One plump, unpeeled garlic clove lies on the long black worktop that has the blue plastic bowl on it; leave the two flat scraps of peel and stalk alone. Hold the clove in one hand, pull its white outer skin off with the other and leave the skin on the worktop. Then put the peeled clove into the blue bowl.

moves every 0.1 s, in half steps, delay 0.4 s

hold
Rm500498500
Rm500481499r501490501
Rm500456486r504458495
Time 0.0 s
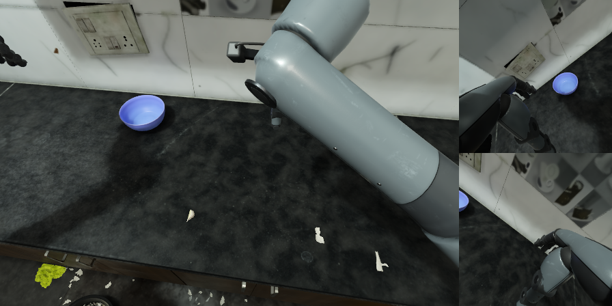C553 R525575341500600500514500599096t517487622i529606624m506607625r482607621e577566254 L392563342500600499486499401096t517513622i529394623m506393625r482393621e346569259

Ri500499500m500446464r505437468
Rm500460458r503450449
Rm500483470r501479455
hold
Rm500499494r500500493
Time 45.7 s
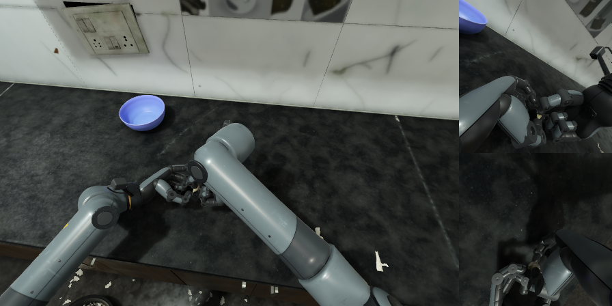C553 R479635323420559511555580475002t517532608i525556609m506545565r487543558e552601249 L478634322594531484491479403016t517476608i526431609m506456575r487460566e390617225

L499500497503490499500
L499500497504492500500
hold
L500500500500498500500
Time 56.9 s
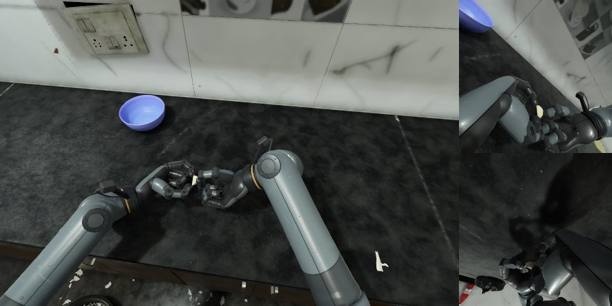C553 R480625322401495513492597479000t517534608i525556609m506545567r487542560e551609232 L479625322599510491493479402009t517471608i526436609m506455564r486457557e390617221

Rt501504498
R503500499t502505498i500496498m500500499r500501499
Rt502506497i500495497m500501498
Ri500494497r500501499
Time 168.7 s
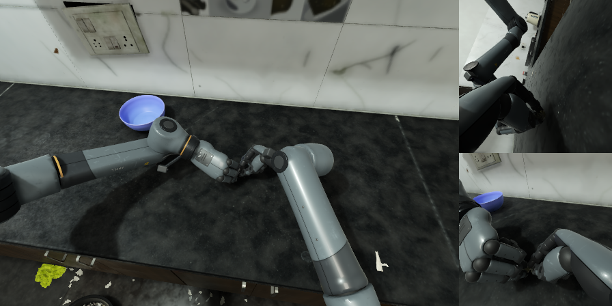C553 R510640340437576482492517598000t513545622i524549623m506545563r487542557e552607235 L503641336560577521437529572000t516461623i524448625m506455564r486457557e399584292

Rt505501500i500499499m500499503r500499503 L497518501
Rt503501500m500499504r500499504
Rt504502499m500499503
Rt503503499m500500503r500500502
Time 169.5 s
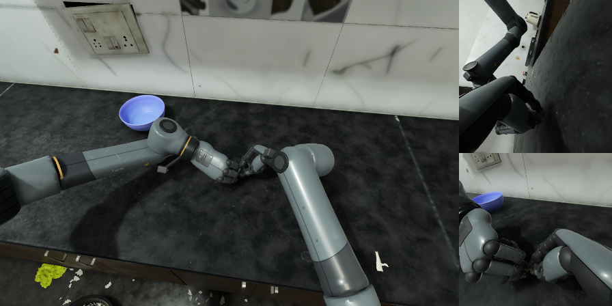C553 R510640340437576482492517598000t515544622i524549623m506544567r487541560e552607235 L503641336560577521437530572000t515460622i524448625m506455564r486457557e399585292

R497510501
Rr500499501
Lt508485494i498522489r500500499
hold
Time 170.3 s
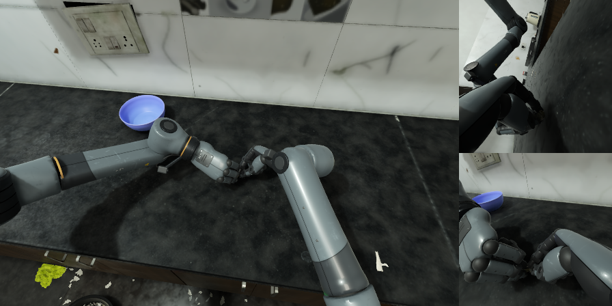C553 R510641340437576482492517598000t515544622i524549623m506544569r487541562e552607235 L504642336560577521437530572000t515460622i524448625m506455564r486457557e399585292

R499512502
Lt504484494i499520490
hold
hold
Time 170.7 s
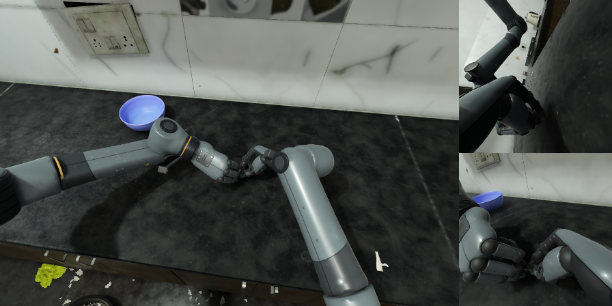C553 R510641340437576482492517598000t515543623i524548623m506544569r487541562e552607235 L504642336560577521437530572000t515460622i524448625m506455564r486457556e399585292

hold
R498506503
R501506503m500500501
R501506503r500500501
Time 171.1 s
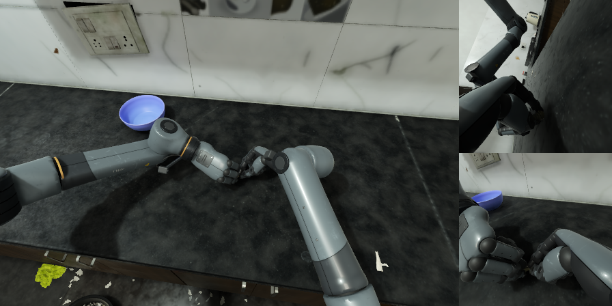C553 R510642340437576482492517598000t515543623i524548622m506544569r487541562e552607235 L504642336560577521437529572000t513459622i524448625m506455564r486457556e399585292

Rm500500502
hold
hold
R503506504
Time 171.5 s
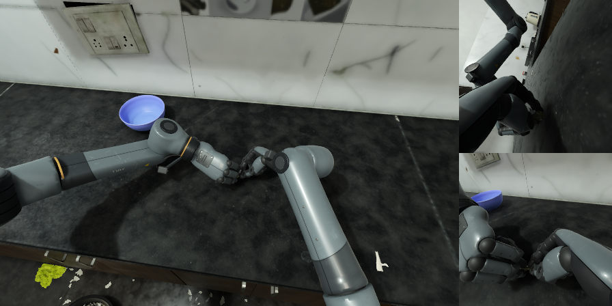C553 R511642340437576482492517598000t515543623i524549623m506544570r487541562e552607235 L503642336560577521437530572000t512459622i524448625m506455564r486457556e399585292

R504506505
hold
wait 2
R503506504 Lt508485494
R504506505
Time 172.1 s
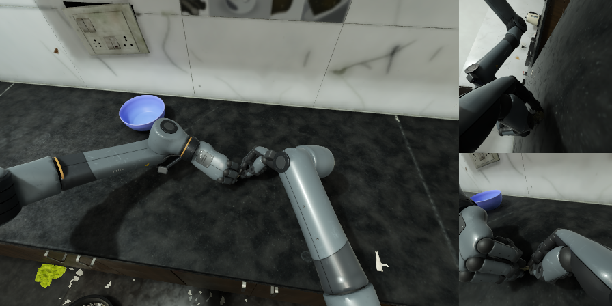C553 R511643340437576482492517598000t517543623i524549623m506544571r487541563e552607236 L503642336560577521437530572000t512459622i524448625m506455564r486457556e399585292

hold
Ri500498500
Rt501506498i500497499
Rt501507498i500496499m500500499
R501504503i500495498
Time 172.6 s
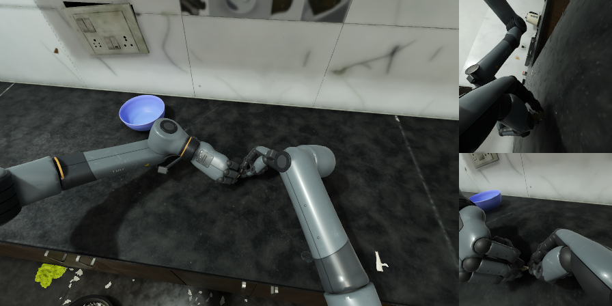C553 R512643341437576482492517598000t517543623i524549623m506544571r487541563e552607236 L503642336560577521437530572000t512459621i524448625m506455564r486457556e399585292

R511500509t501508497i499494497r500500499
R523494513t502509497i500492496m500500499
R532480516t503510496i499491496
R532468516t504510496i499490496m500500499 Lt509486495
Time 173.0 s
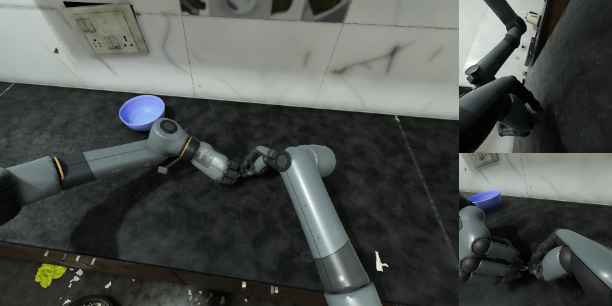C553 R512643341437576482492517598000t517544622i524549624m506544571r487541563e552607236 L503642336560577521437529572000t512458621i524448625m506455564r486457556e399585292

R524470514t504511496i499489495m500500499r500501499
R515482511t505512495i499488494m500500499
R506494506t505513495i499487494m500500499
Rt506514494i499487493m500500499r500500499
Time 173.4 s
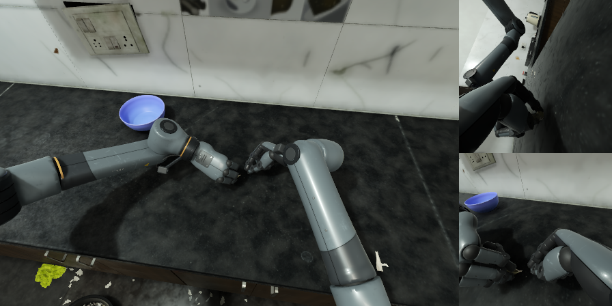C553 R517639343437576482492517598000t514545622i524550624m506544570r487541562e554605238 L503642336560577521437530572000t512458621i524448625m506455564r486457556e399585292

Rt505507498i499493497m500500497r500500497 Lt506486495
Rt504499501i500501501
Rt503498501i500502501r500501498
Rt503500500m500500501r500500501
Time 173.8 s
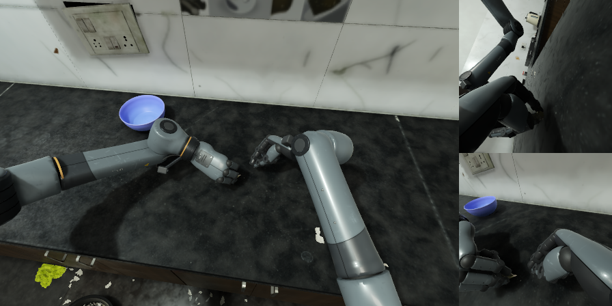C553 R520636345437576482492517598000t513546622i524549623m506544568r487542561e556603240 L503642336560577521437530572000t513458621i524448625m506455564r486457556e399585292

Ri500499499
R501502503m500500502r500499502
Ri500499500
Rt502501499m500500501r500500501
R499502502m500500501r500500501
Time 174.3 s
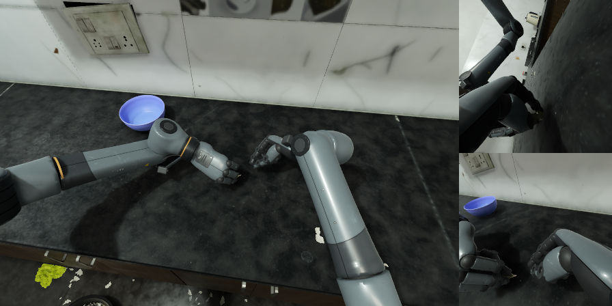C553 R520636345437576482492517598000t514543622i524551624m506544567r487542559e556603240 L503642336560577521437530572000t512458621i524448625m506455564r486457556e399585292

hold
Rt502501500 Lt507489496i499517492
Lt507491497i499515493
Ri500501500 L499510502t506492498i499513494
L499508502t506493498i499512495
Lt506494498
Li499511496
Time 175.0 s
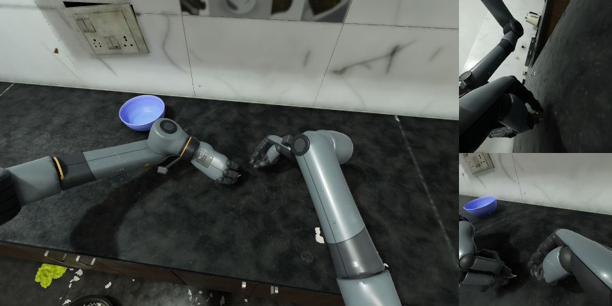C553 R520636345437576482492517598000t514543622i524550624m506544569r487541561e555603240 L503642336560577521437530572000t512458621i524448625m506455564r486457556e399585292

Lt505494499
Lt505495499i499511496
hold
Rt501499500i500503501
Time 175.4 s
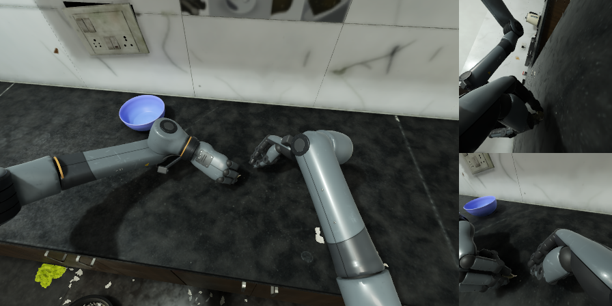C553 R520636345437576482492517598000t514543622i524551624m506544569r487541561e555603240 L503642336560577521437530572000t512459622i524448625m506455564r486457556e399585292

Rt500487502i502516504m500500501
Rt498470504i503532504m500500503r500500502
Rt502456502i504543499m500500505r500499504
Rt503461498i504538495m500500505r500499505
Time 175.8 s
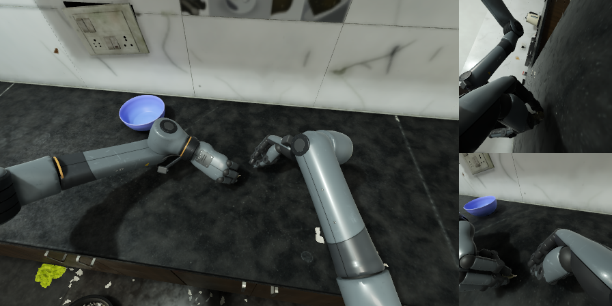C553 R520636345437576482492517598000t514543622i524551624m506544569r487541561e555603240 L503642336560577521437530572000t512459622i524448625m506455564r486457556e399585292

Rt503472495
Ri501511497
hold
hold
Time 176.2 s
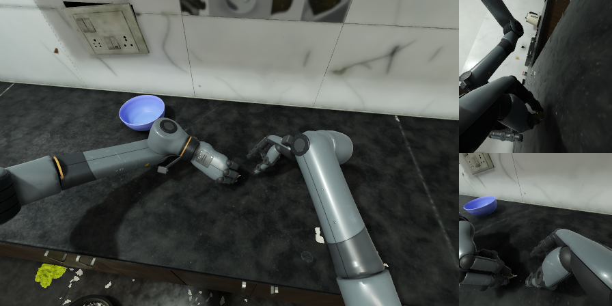C553 R520636345437576482492517598033t513514626i527584629m506544572r487541563e555603240 L503642336560577521437530572000t512459622i524448625m506455564r486457556e399585292

Rt501509502i500497501 Li499510496
Rt501515502i499491502
Rt501516498i499487501
Rt500512493i499487499
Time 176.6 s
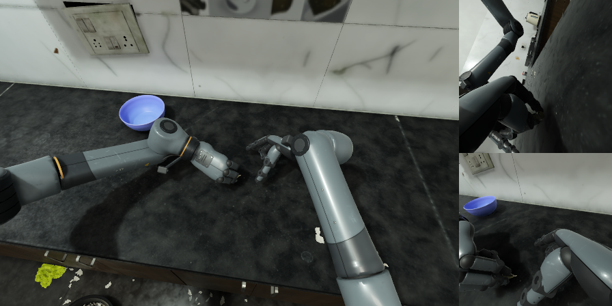C553 R520636345437576482492517598071t516487622i529606624m506544575r487540566e555603240 L503642336560577521437530572000t512459622i524448625m506455564r486457556e399585292

Rt500512487i499490495
Rt500512487i499489487
Rt500511491i499488486
Rt500510496i499490490
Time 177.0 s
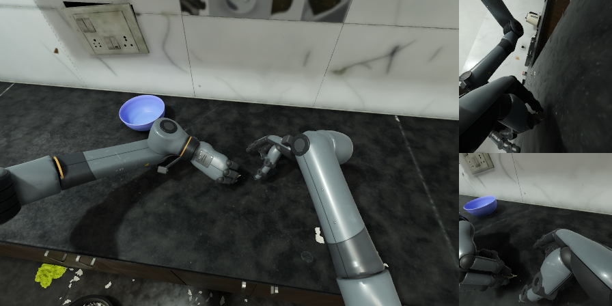C553 R520636345437576482492517598053t517501623i528596625m506544575r487540566e555603240 L503642336560577521437530572000t512459622i524448625m506455564r486457556e399585292

Rt500510499i499490496
Rt500511500i499490499
Ri499488500
Ri499490500
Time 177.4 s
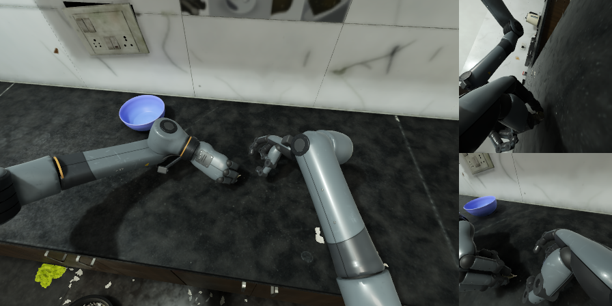C553 R520636345437576482492517598028t517517609i527579613m506544575r487540566e555603240 L503642336560577521437530572000t512459622i524448625m506455564r486457556e399585292

Rt500503500i499495500
Rt500498500
Rt500499498i499494497m500500499r500500499
Rt500498500i500499500m500500501r500500501
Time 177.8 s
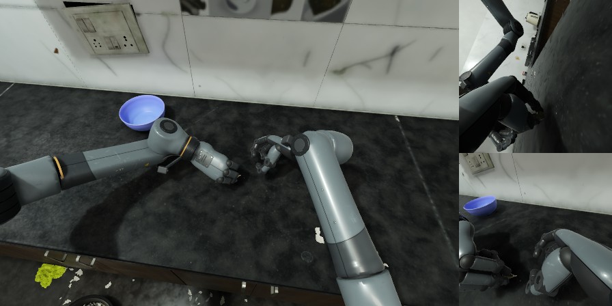C553 R520636345437576482492517598010t517529608i526566609m506544575r487540566e555603240 L503642336560577521437530572000t512459622i524448625m506455564r486457556e399585292

Rt500501500m500500501r500500501
Rt501507498i500495498m500500499r500500499
Rt500502500i500501500m500500499r500501500
Rt500504499i500498499r500500499
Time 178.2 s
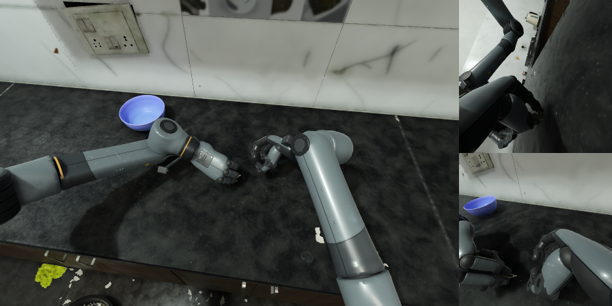C553 R520636345437576482492517598005t517530607i525559608m506544575r487540566e555603240 L503642336560577521437530572000t512459622i524448625m506455564r486457556e399585292

Rt499499501i500503501m500500501r500500501
Ri500502501
Rt500499501
hold
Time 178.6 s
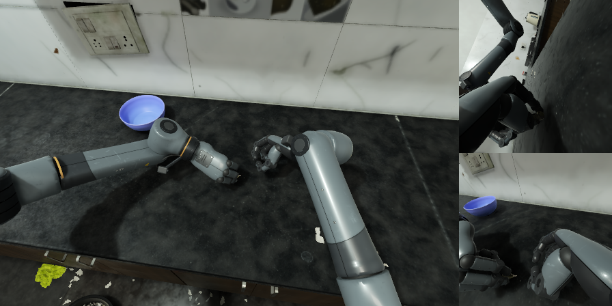C553 R520636345437576482492517598000t518534606i525556607m506544574r487540566e555603240 L503642336560577521437530572000t512459622i524448625m506455564r486457556e399585292

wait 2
L498506503t505496499i499508496r500501501
L498504503t505501500i500502498m500501505r500502504
L499502502t504506501i500495499m500502508r500502507
L499500502t504508502i501493500m500500506
Lt504507502i501493500m500499506r500500506
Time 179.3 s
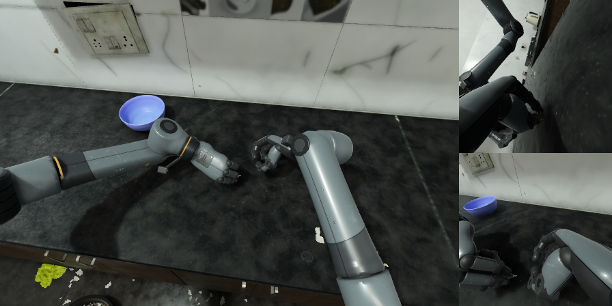C553 R520636345437576482492517598002t517533608i525559609m506544575r487540567e555603240 L503642336560577521437530572000t512459622i524448625m506455564r486457556e399585292

Lm500500504r500501504
Lt502504501i500499500m500500503
hold
hold
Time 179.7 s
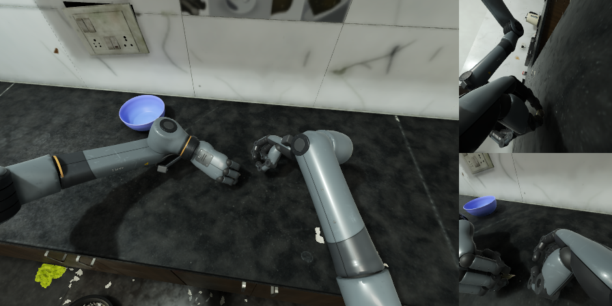C553 R520636345437576482492517598002t517533608i525559609m506544575r487540567e555604240 L503642336560577521437529572000t516465623i524442625m506456571r487459563e399584292

R503498502 L500500500496500507500
R507496504 L502500501491500516500t501504501
R510494506 L506500501487502523500
R511492504 L506500501484502528500
R513492505 L506500501482502531500
